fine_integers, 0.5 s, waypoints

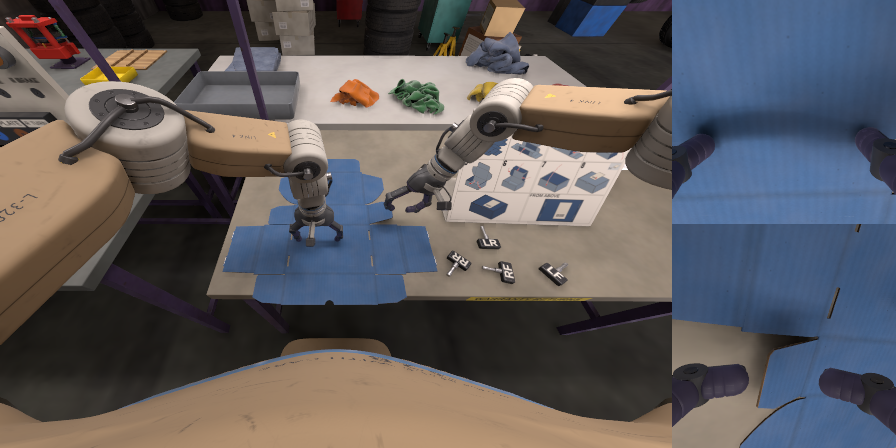R 470 -170 73, 0 37 -93, -19 91 36, 40, tips 0 -28 130, 0 28 131. L 418 49 18, 7 -1 -100, 0 100 -1, 90, tips 0 54 146, 0 -53 147. Base. Head 0 55. Camera 93 -1 550, 57 0 -82, 0 -100 0
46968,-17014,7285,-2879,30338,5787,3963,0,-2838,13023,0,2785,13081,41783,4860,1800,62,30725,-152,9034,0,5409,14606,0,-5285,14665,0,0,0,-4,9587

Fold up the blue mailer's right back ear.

50762,-14987,1735,-51,30723,6502,4054,0,-2830,13028,0,2812,13090,41674,4912,858,106,30734,-251,7536,0,4910,14600,0,-5528,14720,-20,21,-8,-4,9585
